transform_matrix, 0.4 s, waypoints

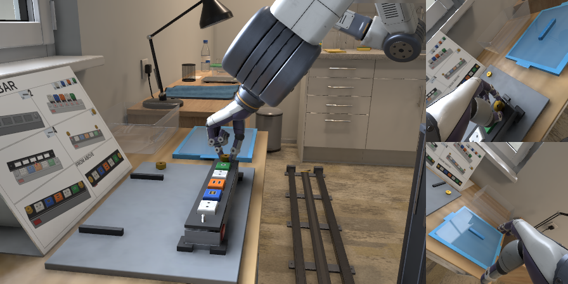R 309 -410 236, 0 0 -100, 100 0 0, 96, tips 15 -12 123, 21 106 124, 4 106 125, -13 107 122, -28 104 102. L 363 -61 74, -1 2 -100, -93 36 1, 9, tips 9 -30 125, 21 -63 126, 7 -44 70, -10 -41 62, -21 -40 56. Base. Camera 275 823 368, 13 -95 -28, -99 -14 0
right matrix: 0.000 1.000 0.000 0.309 1.000 0.000 0.000 -0.410 0.000 0.000 -1.000 0.236; gripper: 0.096; thumb: 0.015 -0.012 0.123; index: 0.021 0.106 0.124; middle: 0.004 0.106 0.125; ring: -0.013 0.107 0.122; little: -0.028 0.104 0.102
left matrix: -0.362 -0.932 -0.007 0.363 -0.932 0.361 0.016 -0.061 -0.012 0.012 -1.000 0.074; gripper: 0.009; thumb: 0.009 -0.030 0.125; index: 0.021 -0.063 0.126; middle: 0.007 -0.044 0.070; ring: -0.010 -0.041 0.062; little: -0.021 -0.040 0.056
base: 0.000 0.000 0.000

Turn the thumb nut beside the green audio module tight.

left matrix: -0.362 -0.932 -0.007 0.364 -0.932 0.362 0.016 -0.061 -0.013 0.013 -1.000 0.073; gripper: 0.000; thumb: 0.005 -0.043 0.123; index: 0.026 -0.052 0.123; middle: 0.007 -0.044 0.069; little: -0.021 -0.040 0.055
